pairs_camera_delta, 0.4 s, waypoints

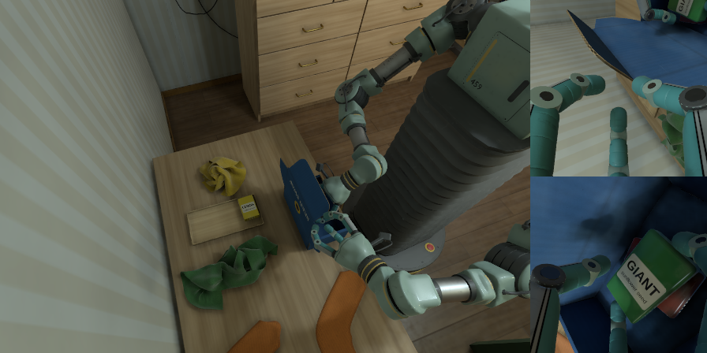R 147 105 960, -69 56 45, 65 21 74, 69, tips 0 -18 146, 54 30 147, -42 24 147. L 154 126 742, -46 -45 76, 57 51 65, 31, tips 0 23 146, 20 -11 147, -20 -12 146. Base. Camera 935, -1 -53 -85

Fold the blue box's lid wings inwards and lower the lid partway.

R: position x=+0 y=+1 z=+2 rotation rx=-0.3 ry=+0.1 rz=-0.1 grip=+25 thumb thumb_x=+0 thumb_y=-7 thumb_z=+0 index index_x=+11 index_y=+6 index_z=-1 middle middle_x=-13 middle_y=+7 middle_z=+0 | L: position x=+0 y=+0 z=+0 thumb thumb_x=+0 thumb_y=+0 thumb_z=+0 index index_x=+0 index_y=+0 index_z=+0 middle middle_x=+1 middle_y=+0 middle_z=+0 | base forward=+0 left=+0 turn_left=+0.0
